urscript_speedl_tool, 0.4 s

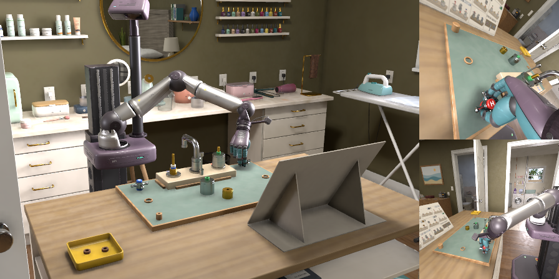R 147 636 1819, 0 100 0, -26 0 -97, 17, tips 15 25 124, 24 58 125, 6 57 126, -10 40 65, -21 39 59. Base. Camera 674, 0 28 96, 100 -1 0

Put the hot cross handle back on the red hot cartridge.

speedl(in_tool([-0.070, 0.096, -0.209, 0.00, 0.02, 0.02]), a=5)
rq_move(252)
set_thumb([0.002, 0.012, -0.004])
set_index([-0.002, -0.008, -0.002])
set_middle([-0.002, -0.011, -0.003])
set_ring([0.000, 0.000, -0.006])
set_little([0.003, 0.003, -0.008])
set_base([0.000, 0.000, 0.000])
